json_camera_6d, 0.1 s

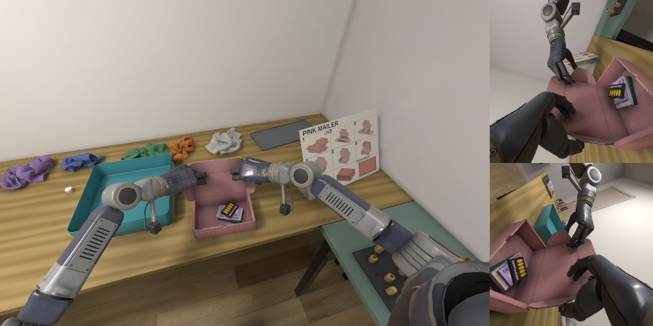R -1 53 702, -25 17 95, -95 -22 -22, 49, tips 14 14 125, 24 78 125, 6 78 126, -10 40 66, -21 39 60. L -175 74 683, 6 14 99, -91 42 -1, 48, tips 15 -14 125, 24 -78 126, 6 -77 125, -10 -40 66, -22 -39 59. Base. Head -10 43. Camera 697, 0 -72 -69
{"right": {"position": [-0.001, 0.053, 0.702], "rotation": [-0.176, 0.960, -0.218, -0.951, -0.223, -0.215], "gripper": 0.049, "thumb": [0.014, 0.014, 0.125], "index": [0.024, 0.078, 0.125], "middle": [0.006, 0.078, 0.126], "ring": [-0.010, 0.040, 0.066], "little": [-0.021, 0.039, 0.060]}, "left": {"position": [-0.175, 0.074, 0.683], "rotation": [0.419, 0.896, -0.149, -0.906, 0.423, -0.007], "gripper": 0.048, "thumb": [0.015, -0.014, 0.125], "index": [0.024, -0.078, 0.126], "middle": [0.006, -0.077, 0.125], "ring": [-0.010, -0.040, 0.066], "little": [-0.022, -0.039, 0.059]}, "base": [0.000, 0.000, 0.000], "head": [-0.181, 0.758]}

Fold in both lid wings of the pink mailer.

{"right": {"position": [-0.012, 0.057, 0.699], "rotation": [-0.273, 0.931, -0.242, -0.935, -0.316, -0.162], "gripper": 0.034, "thumb": [0.017, 0.018, 0.125], "index": [0.024, 0.078, 0.125], "middle": [0.006, 0.078, 0.126], "ring": [-0.010, 0.040, 0.066], "little": [-0.021, 0.039, 0.060]}, "left": {"position": [-0.162, 0.074, 0.681], "rotation": [0.515, 0.844, -0.150, -0.856, 0.514, -0.045], "gripper": 0.045, "thumb": [0.017, -0.018, 0.124], "index": [0.024, -0.078, 0.126], "middle": [0.006, -0.078, 0.125], "ring": [-0.010, -0.040, 0.066], "little": [-0.022, -0.039, 0.059]}, "base": [0.000, 0.000, 0.000], "head": [-0.182, 0.758]}
